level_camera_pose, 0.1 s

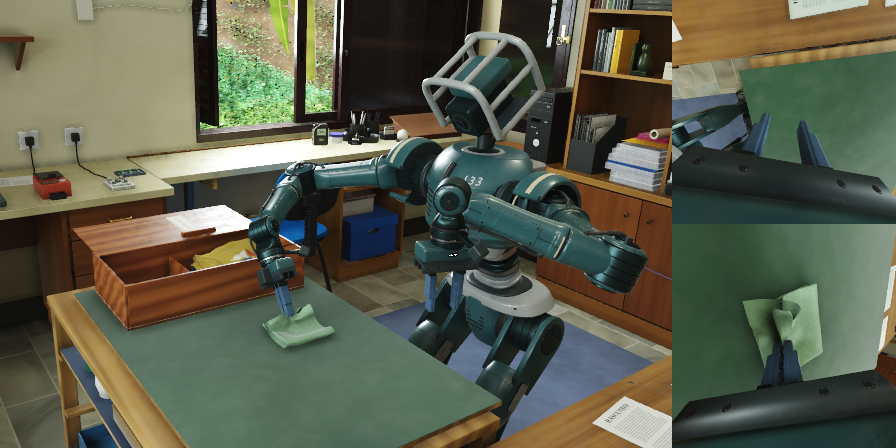R -91 716 1443, 32 81 -48, 48 -58 -66, 3. L 217 537 1139, 0 100 0, -96 0 -27, 38. Base. Camera 764, 1 32 95, 100 -3 0
R477679611532581452548442434003 L554634535500600500404500473038 B500500500

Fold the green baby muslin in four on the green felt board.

R476679613527587459550451429030
